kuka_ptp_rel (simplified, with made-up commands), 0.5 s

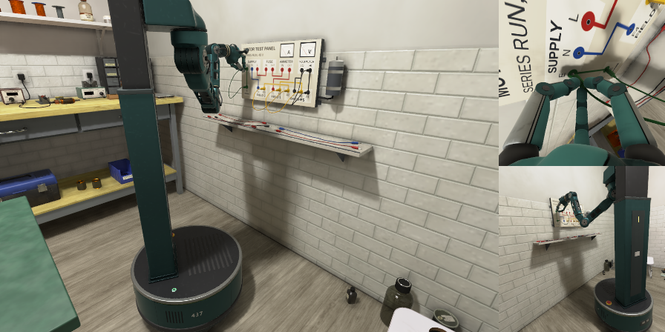R joints -66 47 121 -41 -78 -157, 419 454 1113, 64 50 -58, -63 -9 -77, 8, tips 0 -13 153, 11 6 153, -10 6 153. Torso joints 518. Base. Camera -40 -1054 1133, 30 88 -37, 95 -32 1

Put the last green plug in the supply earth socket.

PTP_REL {A1 0.66, A2 0.43, A3 -1.12, A4 0.57, A5 0.57, A6 0.35}
GRIP(0.0)
SET_thumb({thumb_x 0.0, thumb_y 5.2, thumb_z -1.8})
SET_index({index_x -5.9, index_y -3.0, index_z -1.9})
SET_middle({middle_x 2.7, middle_y -1.5, middle_z -2.6})
